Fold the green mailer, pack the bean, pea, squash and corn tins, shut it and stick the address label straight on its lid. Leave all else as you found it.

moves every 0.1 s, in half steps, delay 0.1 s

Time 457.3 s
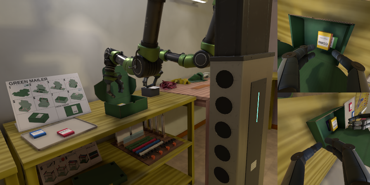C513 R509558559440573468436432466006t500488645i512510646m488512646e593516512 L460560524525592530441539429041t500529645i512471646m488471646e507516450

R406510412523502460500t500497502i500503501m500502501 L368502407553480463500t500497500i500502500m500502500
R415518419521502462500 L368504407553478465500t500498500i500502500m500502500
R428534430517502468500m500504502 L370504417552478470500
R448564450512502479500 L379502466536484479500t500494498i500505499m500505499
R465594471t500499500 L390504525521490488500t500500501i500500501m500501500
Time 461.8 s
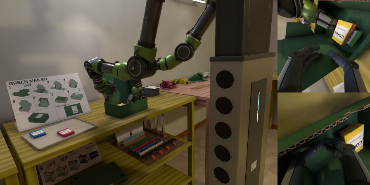C513 R485590540466592483418462458005t500489644i512511646m488512647e565505512 L456560529541557571472582450021t500519646i512482647m488480647e504517444

R506448499 L554484431498508502500t500498500i500501500m500502499
R508412499 L539490440492520505500t500494498i500504499m500506498
R508388497501508506500t500474498i500511500m500510500 L528500449489530509500t500490497i500508498m500510497
R509382493503524516500t500500497i500517500m500516500 L520506452487536509500t500499500i500503500m500503500
R515392489506540524500t500512496 L516520454489536509500t500499500i500501500m500501500
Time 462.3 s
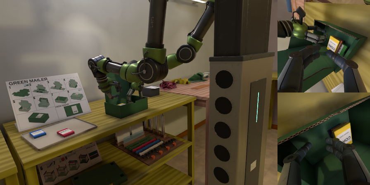C513 R485576540465592484417461460047t500452649i512516646m488516647e571509509 L465559515546561564464579450008t500512644i512486645m488486645e514520435

R517400491507550530500t500518498 L510536455491530507500t500504502i500498501m500499501
R514404495507554532500 L507548465493522507500i500499501m500499501
R508406501507554534500t500507499 L504548478
R503408508505554534500 L501542490
R495412514505552536500 L499540494
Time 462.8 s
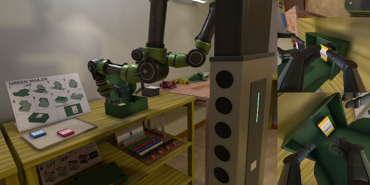C513 R486558539446584502417447483041t500470646i512528646m488528647e581514505 L467566508553566553453575453013t500515646i512485647m488485647e515519435

R490414519505552536500 L498532496
R486416523507552536500 L500520496
R482418526507552536500 Lt500506502
R480420528505552536500 Lt500509503
R476422530505552536500 Lt500511504
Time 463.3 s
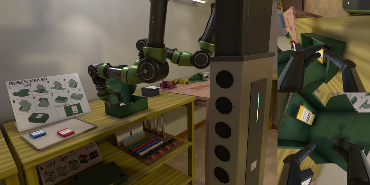C513 R483539544432567531433427511040t500471645i512528646m488528647e586516502 L466571507553567552452574453006t500508643i512485647m488485647e515519435

R473424532505552536500 Lt500513505
R465428537505552538500 Lt500515505
R457436542505552538500 Lt500517505
R461450537503542532500 Lt500518506
R476470524502528520500 Lt500519506
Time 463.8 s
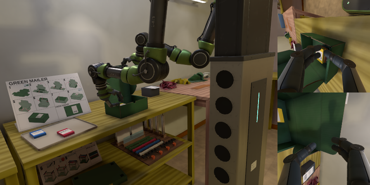C513 R477525551433550555458414527040t500471645i512528646m488528647e583515502 L466571507553567552452574453006t500508643i512485647m488485647e515519435

R489486511 Lt500520506
R498496502500504504500 Lt500522506
R500498500 Lt500523506
Lt500524506
R498500502 Lt500525506
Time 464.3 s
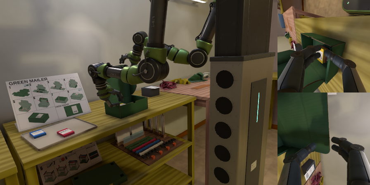C513 R474521555436544563469410531040t500471645i512528646m488528647e580514502 L466570507553567552452574453008t500510643i512485647m488485647e515519435

R486502519496500496500 Lt500526506
R473506534493500493500 Lt500527506
R471520535491500489500 Lt500528506
R480536524491500491500t500502500i500497500m500497500 Lt500529506
R493536509502500502500t500505499m500496499 Lt500530506
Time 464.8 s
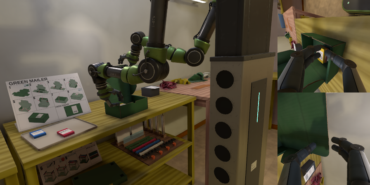C513 R470523559438548562466412534040t500471645i512528646m488528647e575511506 L466570507553567552452574453009t500511644i512485647m488485647e515519435

R502528498515500515500t500503500m500497500 Lt500531506
R509520489528500528500t500503499i500497499m500497499
R513512485535500535500t500509498i500493499m500493499 Lt500532505
R517510483537500539500t500516495i500487497m500486497 Lt500533505
R517508483539500539500t500519493i500484495m500483495 Lt500533505
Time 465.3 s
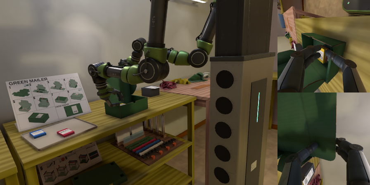C513 R471527559433531567478405522031t500477644i512525646m488525646e586516501 L466570507553567552452574454010t500512644i512485647m488485647e514519435

R519508482539500539500 Lt500534505
R516508481537500537500t500514495i500485496m500485495
R516504481526498528500
R515500483t500511497m500489497
R511498487i500490497m500490497
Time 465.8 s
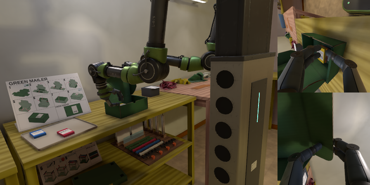C513 R475528555430501571499400500011t500487641i512515644m488515644e597519496 L467569507553567552452574454011t500513645i512485647m488485647e514519435

R507500491 Lt500534505
hold
Lt500535505
Rt500514495i500490497m500489497
hold
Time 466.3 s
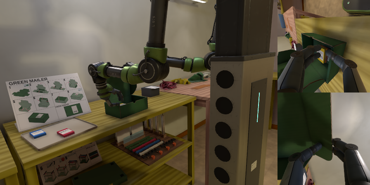C513 R476528553429497571502400498010t500487642i512513644m488514644e600519496 L466569507553567552452574454011t500513645i512485647m488485647e514519435

hold
hold
hold
R505504494
R515512487
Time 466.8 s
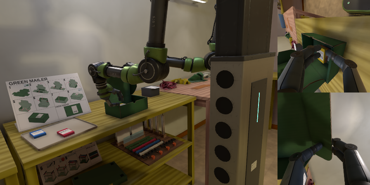C513 R476528553429497571502400498008t500488642i512513645m488513645e600519496 L466569507553567552452574454011t500513645i512485647m488485647e514519435

R520522480t500514494i500488495m500488495
R520532480
R515540485t500510496i500487495m500486495
R509546489t500508497i500486494m500485494
R504552496t500506498i500485494
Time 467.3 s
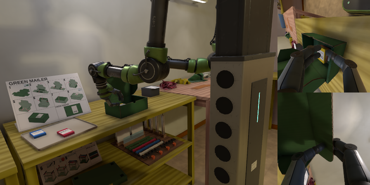C513 R480533550429496570503400497000t500496639i512511644m488511645e604520494 L467569507553567552451574454012t500514645i512485647m488485647e514519435

R498558500t500505499m500485494
R489562509t500506498i500487495 Lt500535504
R485560513t500508497m500487495
R492538505t500510496i500489496
R507514491t500511495m500488495
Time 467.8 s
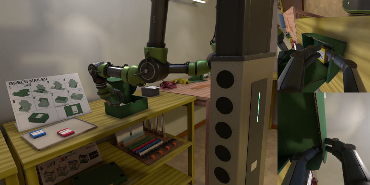C513 R479542551429495571504400497000t500493642i512509644m488509644e603520495 L467569507553567552451574454012t500514645i512485647m488485647e514519435

R524502474
R535502463 L500516498
R541508458 L504506500
R539516461 L506492499
R535520465 L501480494
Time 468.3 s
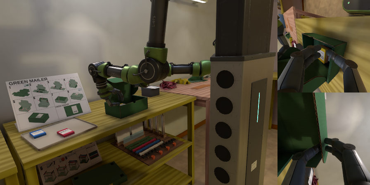C513 R485542545429496570503400497000t500493642i512509644m488509644e609520493 L467569507553567552452574454014t500517646i512485647m488485647e514519435

R531522467 L486472481t500530503
R528522470 L454472456t500524502
R528522472 L425474442t500517501
R528524472 L402470480t500487499
R530526469 L394470531500498500500t500474497
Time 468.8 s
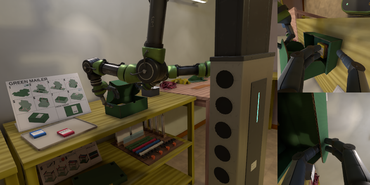C513 R490546539429496571503400497000t500493643i512509644m488509644e615520493 L459563501553567552452574453042t500544649i512485647m488485647e513519435

R530528471 L394468577t500475496
R526530474t500512493m500489496 L408470598t500485497
R524530478 L451476613500498500500
R522528480 L502484618
R517520487 L549492624
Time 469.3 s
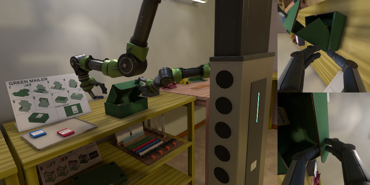C513 R495551534429496571503400497000t500493643i512509644m488509645e620520493 L442558518553567552453575453014t500516646i512485647m488485647e493513447

R511512491 L577498626
L595502620
L606506615
L612506611
L611508601
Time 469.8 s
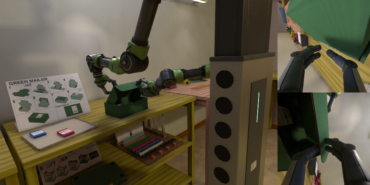C513 R497552533429496570503400497000t500493642i512509644m488509644e621520493 L460559545553567553453574453014t500516646i512485647m488485647e496511459

L582504571
Rt500513493i500490497 L547502538
hold
hold
hold
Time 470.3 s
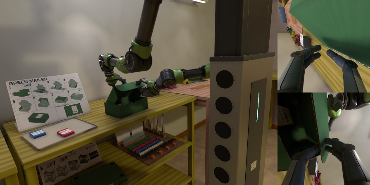C513 R497552533429496570503400497000t500493643i512509645m488509645e621520493 L471559554552567553453574453014t500516646i512485647m488485647e499511462

hold
L514504505
L527510510500502500500
L527510508
R504504500498500496500t500510494i500493497m500492497 L520508502
R507500491491494489500t500504498i500497499m500497499 L510504499
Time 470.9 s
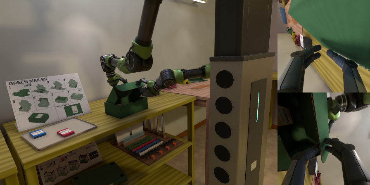C513 R497552533429496570503400497000t500493642i512509645m488509645e621520493 L474560555553567552453574453014t500516646i512485647m488485647e501511462

R513498483484488481500t500499500i500501500m500501500
R512498481478480474500t500498500i500502500m500502500
R510500481475474470500t500497500i500503500m500503500
R509502483473470466500t500496500i500504500m500504500
R509504485475468466500t500486502i500514501m500514501
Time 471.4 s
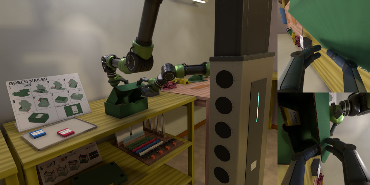C513 R498553530423515562488401509006t500489643i512512645m488513645e625519492 L474561555553567552453575453014t500516646i512485647m488485647e501511462

R507502487475468464500t500484502i500517501m500518501 L502500498
R507502489477468464500i500512501m500517501
R503508492479468462500t500493501m500512500 L502502498
R502516498481468462500m500505500 L504502496
R498524504485466461500i500499500m500497500 Lt500501500
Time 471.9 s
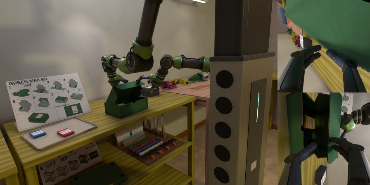C513 R500555528419544539460410519042t500473645i512529646m488534646e621520491 L474561555553567552453574453013t500515646i512485647m488485647e501511462

R495528510487466465500t500499500m500494500 L504502496
R489530515492474475500m500493500 L504502496
R485532515495486484500m500494500 L504502496
R487540513 L505504494
R491546509m500497501 L509506491
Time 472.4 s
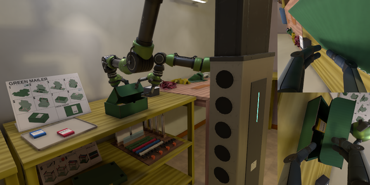C513 R498560529423561521441421516039t500471645i512528646m488528646e612520493 L475562554553567552453574453013t500515645i512485647m488485647e502511461

R496548502 L511510489t500502500
R502544500 L511510489
R508544495 L513510489
R509544491m500504502 L515510487
R511546489 L517512485
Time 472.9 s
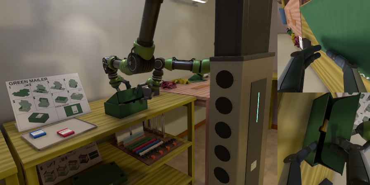C513 R498569529424562521441421516037t500471645i512528646m488523646e612520493 L477563553553567553452575453012t500515645i512485647m488485647e503513459

R511544489m500505501 L517512485t500503501
R507532493m500506501 L515508487
R504518498m500507501
Rm500507501 Lt500504502
Rm500507501
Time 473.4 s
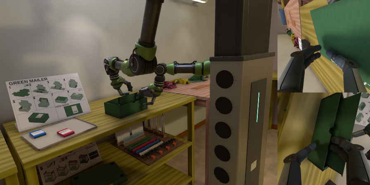C513 R500576528424562521440421516038t500471645i512528646m488525646e614520492 L479565551553567553452574453012t500515645i512485647m488485647e505514457

Rm500507501
Rm500507501
R500498500t500508500i500492500m500493501 L504506498t500504502
R502496496t500512500i500488500m500489500 L504514496t500505502
R509492489t500511500i500488500 L506520496
R520490480t500503499i500498499m500499499 L506526496
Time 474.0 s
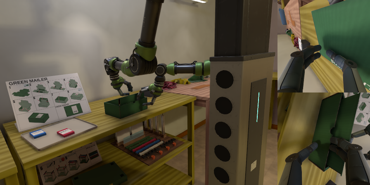C513 R500576527424562521440421516026t500478645i512522647m488520646e614520492 L479565550553567552452574453012t500514645i512485647m488485647e505514457

R547488488501504506500t500506498i500496499m500495499 L508530495
R583484511503508512500t500506498i500495499m500494499 L506526496t500506501
R599484552506514520500t500501501i500498501m500499501 L504514496
R590490595510520523500t500502500i500498500m500499500 L504494496
R571496628512524523500t500509496i500493497m500493497 L507476485
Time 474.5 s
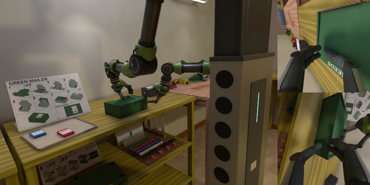C513 R511574528422558524445418517010t500486644i512514646m488513646e625519488 L479569550553567553453575453012t500514645i512485647m488485647e505514456

R557500646514526523500t500499501i500500501m500501501 L511460465
R551502652514526523500t500496502i500502501 L514460435t500501500
R551502654516526523500 L524472400t500497499
R551502656516528523500 L527496389t500496499
R551502656516528523500m500501500 L524520406500502500500
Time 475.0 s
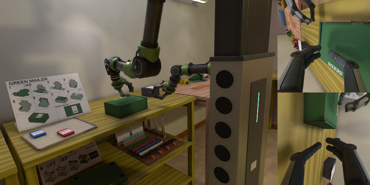C513 R523573557419542541462409518011t500485645i512514646m488514647e626518481 L481564541553567552453574453017t500519646i512485647m488485647e509517449

R550502658516528523500 L515538437
R548502661516528523500 L505548467t500499500
R548504661516528521500 L501544486
R550504660516528521500 L499530494
R550508658516528519500 L502508498
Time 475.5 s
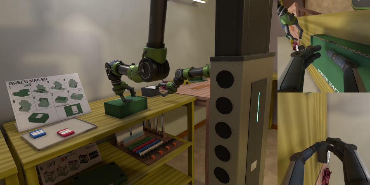C513 R534574592424522561482402512013t500485645i512515646m488514647e614520490 L484571528553567552452574453010t500512644i512485647m488485647e515519439

R547514657514526519500 L506488499t500506502
R539514631511522515500 L500468500t500508503
R525510584507516509500 L490454501t500507503
L482454500t500503501
Lt500499500
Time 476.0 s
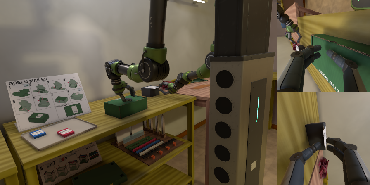C513 R541576618432508573494400506013t500485645i512515646m488515647e608519505 L483567529553567552452574453015t500517646i512485647m488485647e515519439

L494484497t500498499
hold
hold
hold
hold
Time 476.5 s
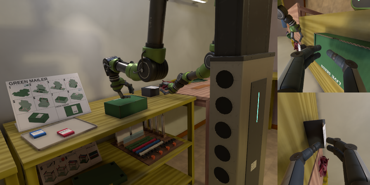C513 R542576619433508574494400506013t500485645i512515646m488515647e608519505 L482564528553567552452574453014t500516646i512485647m488485647e514519440

R502498498
R493496507 L488498499
R478496520 L464496499
R465496533500498500500 L440496501498498502500
R461498535 L426496502
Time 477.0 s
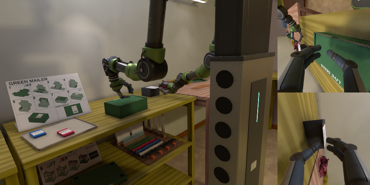C513 R540575621433508574494400506013t500485645i512515646m488515647e606518509 L479564529553567552452574453013t500516646i512485647m488485647e512518442

R467498531 L422496503
R478498522 L422496501498498502500
R489498511t500505500i500495500m500495500 L424494500
R496498504 L424494500498498504500
Rt500505500i500495500m500495500 L436494499
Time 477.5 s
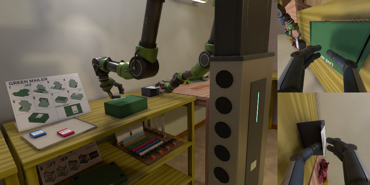C513 R534576626432508573494400506009t500487646i512513647m488513647e603517515 L463563529552568552452573452013t500516646i512485647m488485647e503516448

Rt500505500i500495500m500494500 L460496499498500502500
Rt500505500i500495500m500494500
Rt500505500i500495500
R502492498t500503499i500498499m500497499
R500482500t500507496i500494497m500493496
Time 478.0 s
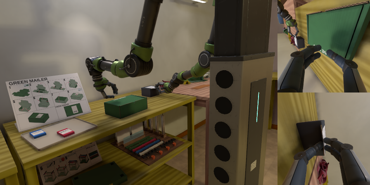C513 R534576626432509573494400506000t500492646i512508647m488507648e603517515 L456563530551569551451572451013t500516646i512485647m488485647e499514451

R500466500t500512493i500491495m500490494
R502448498
R497424484t500513494i500491496m500490496
R489396465
R472392436500500498500t500511495
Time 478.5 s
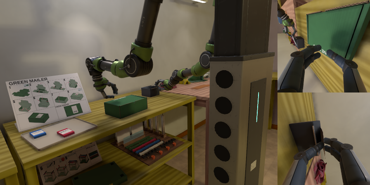C513 R534566626432509573494400506000t500494645i512507646m488506646e605518509 L456563530551569551451572451013t500516646i512485647m488485647e500514450

R458406407498500498500
R446436386496500496500
R437464371496498496500
R432484365494496495500
R432494361494496495500
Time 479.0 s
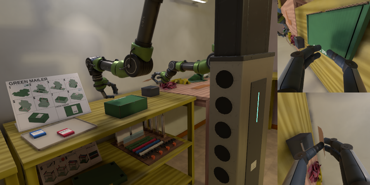C513 R524552605432513573491401509000t500494645i512507646m488506646e611520495 L456563530551569551451572451013t500516646i512485647m488485647e499514451

R432498361494496495500
R432500361494496495500
R432502361494496495500
R432502361494496495500
R432500361494496495500
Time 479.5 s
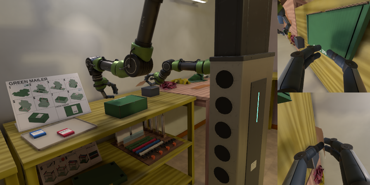C513 R510552578432519570487402514000t500494645i512507646m488506646e616520491 L456563530551569551451572451013t500516646i512485647m488485647e499514451

R430500361494496495500
R430500361494498495500
R430500359496498494500
R432502359496498494500
R432502359
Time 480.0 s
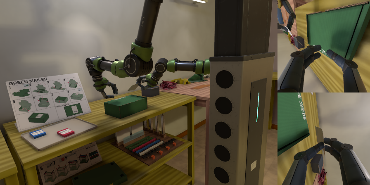C513 R495553550432525569482403518000t500494645i512507646m488506646e613520493 L456563530551569551451572451013t500516646i512485647m488485647e499514451

R444500384496500496500
R465500425
hold
L502498500
R502498498500498500500
